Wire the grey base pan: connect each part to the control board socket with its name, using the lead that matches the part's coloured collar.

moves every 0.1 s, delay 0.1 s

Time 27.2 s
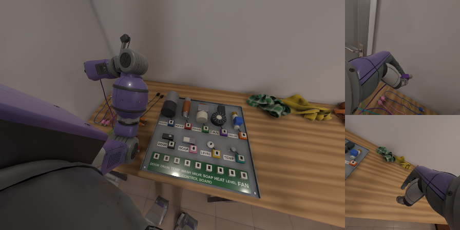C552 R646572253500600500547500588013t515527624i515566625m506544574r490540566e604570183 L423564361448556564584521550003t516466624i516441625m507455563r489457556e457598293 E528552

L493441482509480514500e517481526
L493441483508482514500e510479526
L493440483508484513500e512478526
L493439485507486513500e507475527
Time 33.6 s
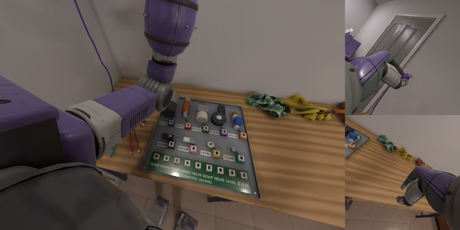C552 R652592233500600500547500588013t515527624i515566625m506544574r490540566e591581176 L450489337408514536539528588003t517467624i516441625m507456566r490458558e487561321 E528552

hold
hold
hold
L501497500501499501500
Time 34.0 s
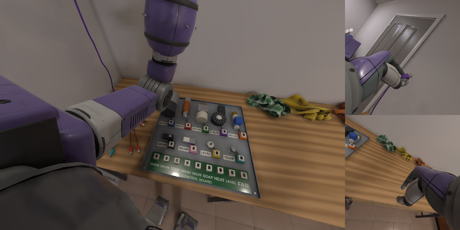C552 R652592233500600500547500588013t515527624i515566625m506544574r490540566e591581176 L450489337408514536539528588003t517467624i516441625m507456566r490458558e487561321 E528552

L502494500503497502500
L504491500504496504500
L507489500505495505500
L512487499507494507500
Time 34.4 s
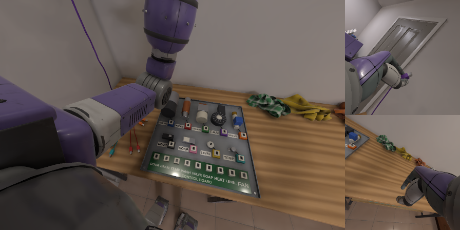C552 R652592233500600500547500588013t515527624i515566625m506544574r490540566e591581176 L451487337406509533534526590003t516467624i516441625m507456566r490458558e487559322 E528552

L517486497508492509500e492491507
L524487496509491511500e493490507
L530487495510490512500e496489506
L538486494511489515500e500487504
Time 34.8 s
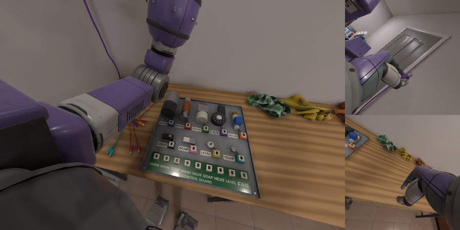C552 R652592233500600500547500588013t515527624i515566625m506544574r490540566e591581176 L459480335403493522520518596003t516467624i516441625m507456566r490458558e484555324 E528552

L545486493512488517500t500495499i501506498r500501501e501485504
L552487492512488520500t500494499i501507498r499500500e502484504
L558489490512488522500t500492498i501508498m500499499r500500499e504483503
L563489489512488524500t500491497i501509497m500499498r500499498e507482502
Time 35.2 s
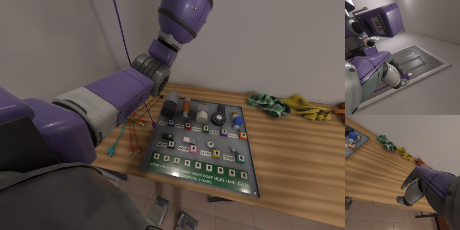C552 R652592233500600500547500588013t515527624i515566625m506544574r490540566e591581176 L479474331406466502501504600003t516467624i516441625m507456566r490458559e485549326 E528552

L568489488512488526500t501490497i502510497r500499498e509480501
L570492487510488528500i502510496m500499498e510482500
L570492486509488529500e510481498
L571494486507489529500r500500499e511482497
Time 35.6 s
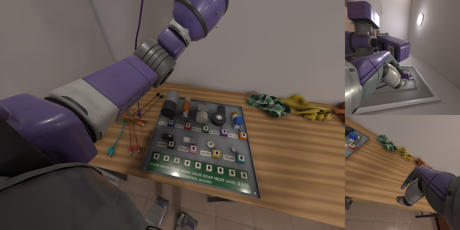C552 R652592234500600500547500588013t515527624i515566625m506544574r490540566e591581176 L508469325427435479486485598003t516466624i516442625m507455564r490457557e488541327 E528552

L574494485506490530500e512482496
L573496485504490531500
L572496484502490531500
L571497485500491531500
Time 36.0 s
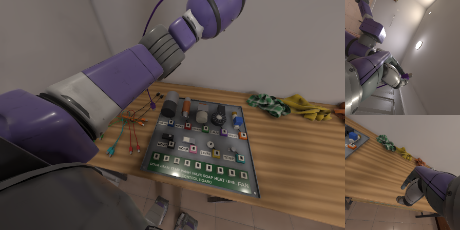C552 R652592233500600500547500588013t515527624i515566625m506544574r490540566e590581176 L539466319464413465482470594003t516466624i516442625m507455563r490457556e494534325 E528552

L571497484498491531500
L571498483496491531500
L571500482495491531500
L569501483493491530500e509488494
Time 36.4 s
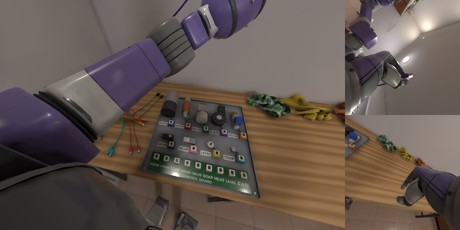C552 R652592233500600500547500588013t515527624i515566625m506544574r490540566e591581176 L571465312508406466485465593003t516466624i516442625m507455563r490457556e499530322 E528552

L568502483491490530500e507482495
L564504483490491529500e505476494
L559505483489491527500e506472493
L555507486488491525500e507474491
